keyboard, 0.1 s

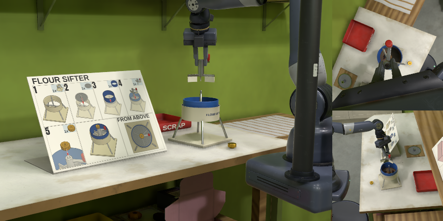R 125 115 1750, 8 93 36, 98 -1 -19, 20. Base. Camera 408, 0 16 99, 100 -1 0

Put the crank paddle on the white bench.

> a2 f4 s13 q4 x19
